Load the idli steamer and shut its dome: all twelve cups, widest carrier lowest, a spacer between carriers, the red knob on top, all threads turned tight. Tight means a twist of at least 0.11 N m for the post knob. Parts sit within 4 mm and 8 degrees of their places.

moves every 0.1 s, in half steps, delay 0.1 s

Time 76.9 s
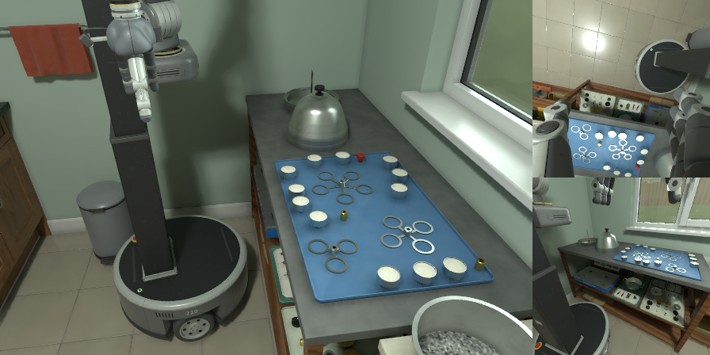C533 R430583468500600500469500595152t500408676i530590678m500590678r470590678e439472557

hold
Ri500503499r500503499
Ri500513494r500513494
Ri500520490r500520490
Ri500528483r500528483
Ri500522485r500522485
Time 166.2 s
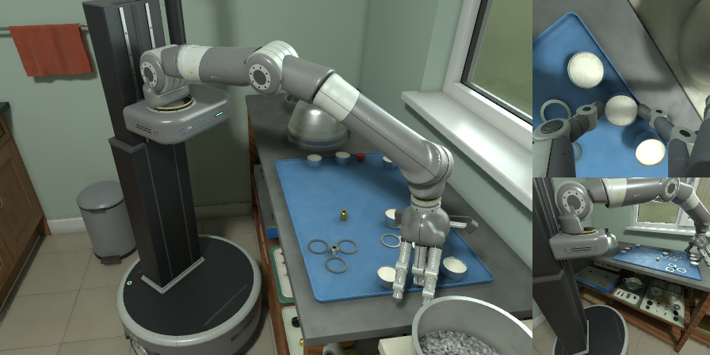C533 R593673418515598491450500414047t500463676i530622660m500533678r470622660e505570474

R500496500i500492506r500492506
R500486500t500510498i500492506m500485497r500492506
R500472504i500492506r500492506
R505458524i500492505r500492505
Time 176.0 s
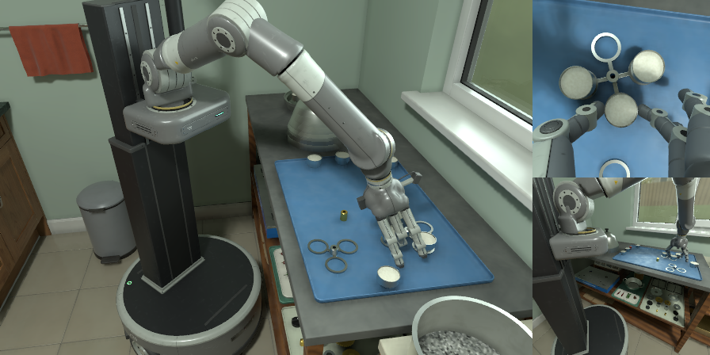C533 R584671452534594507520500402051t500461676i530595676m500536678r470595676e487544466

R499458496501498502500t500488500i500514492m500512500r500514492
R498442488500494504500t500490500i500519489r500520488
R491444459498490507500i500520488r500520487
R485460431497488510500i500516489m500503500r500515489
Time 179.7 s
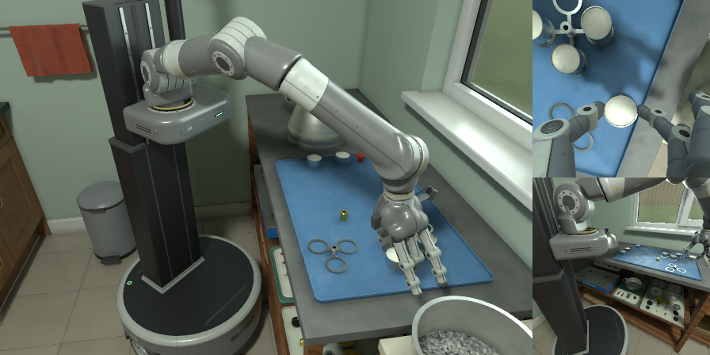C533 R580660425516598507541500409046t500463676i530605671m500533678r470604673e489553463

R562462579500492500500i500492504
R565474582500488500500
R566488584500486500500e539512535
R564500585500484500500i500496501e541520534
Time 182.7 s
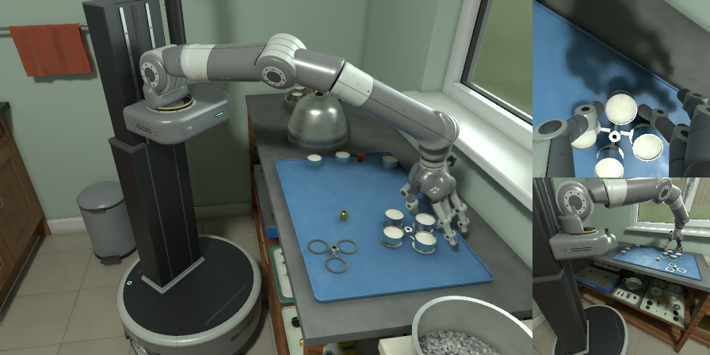C533 R610669466514598510559500419055t500459676i530594676m500538678r470605672e510566483

R498444501498482505500r500516488
R494450500494474507500i500513492r500511491
R482466498492470507500i500511492r500507494
R470484494492470507500i500509493r500504496
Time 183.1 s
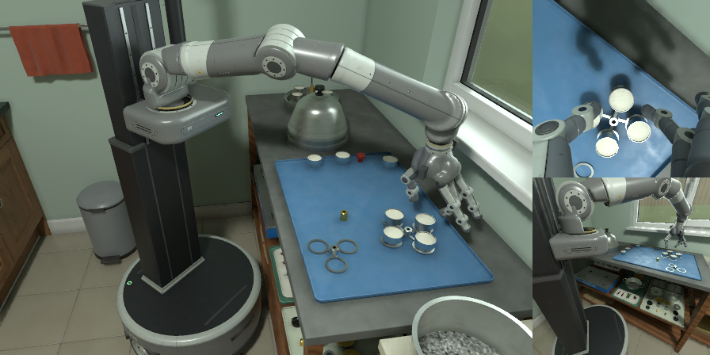C533 R609657465509599508570499429063t500456676i530617663m500542678r470621660e510561485

R465502487493470509500
R468514482492470507500r500502498
R469522480491472505500
R470524477491474505500
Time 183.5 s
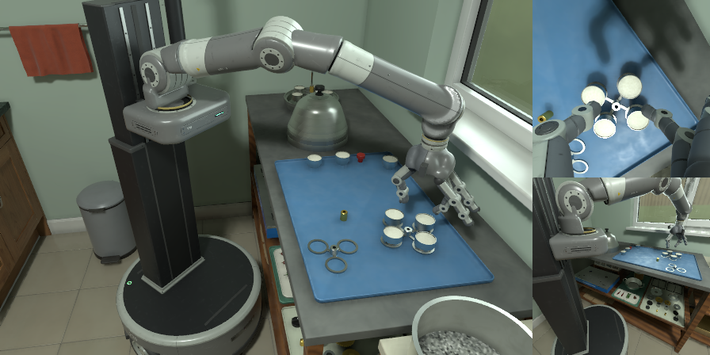C533 R601659462503600503586499449063t500456676i530624658m500543678r470624657e508558484

R478522482495480504500
R490520491497488503500e497510493
R497512497
R500504500498498501500
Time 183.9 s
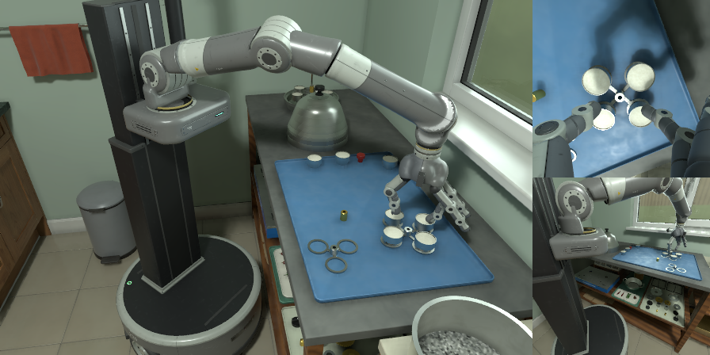C533 R598663459500600500591500459063t500456676i530624658m500543678r470625657e508560482

R500498500
R500498500
Rt500504500m500496500
R500504500t500505500m500495500
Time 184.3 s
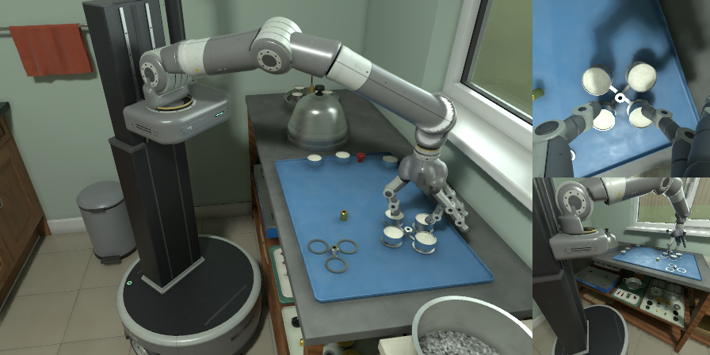C533 R598663459500600500591500459063t500456676i530624658m500542678r470625657e508559482

R501506502
R501508502t500505500m500495500
R500508500t500505500m500495500
R500508500t500505500m500495500
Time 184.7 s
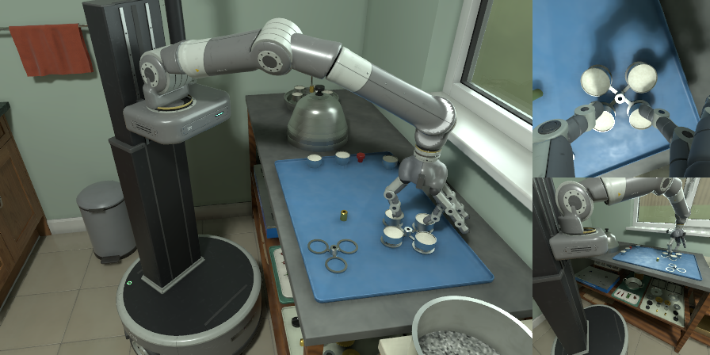C533 R598665459500600500591500459051t500462676i530624658m500536678r470625657e508560482

R500508500t500505500m500495500
R500508500t500505500m500495500
R500508500t500505500m500495500
R500516500t500505500m500495500
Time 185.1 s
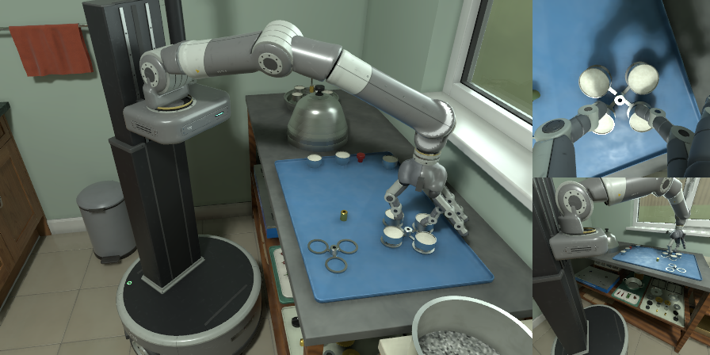C533 R598666459500600500591500459040t500467676i530624658m500530678r470625657e509562482

R498526501t500505500m500495500
R500530500t500505500m500495500
R500530500t500505500m500495500
R500526500t500505500m500495500
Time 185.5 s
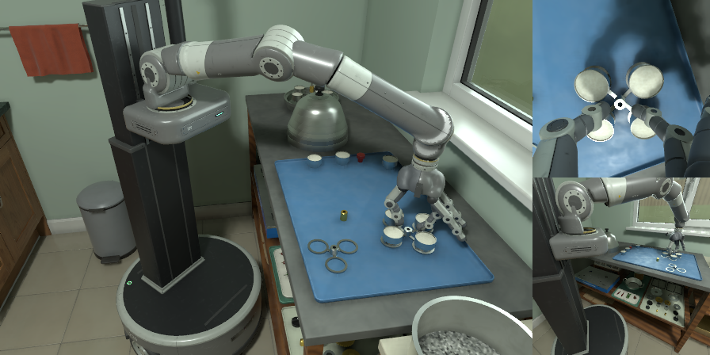C533 R598673459500600500591500459028t500473676i530624658m500524678r470625657e510565482

R500520500t500505500m500495500
R500510500t500505500m500495500
Rt500499500m500495500
R500500500m500495500
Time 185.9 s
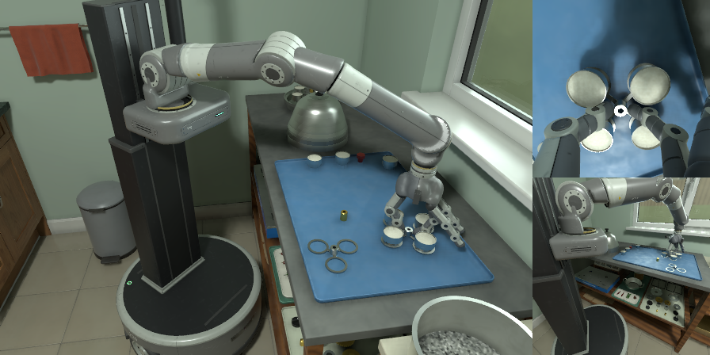C533 R598675459500600500591500459019t500477676i530624658m500520678r470625657e510567482

Rt500507498i500499501m500490496r500498502
Rt500517494i500496504m500480491r500494505
Rt500523491i500492507m500472486r500493506
Ri500491507m500472486r500492506
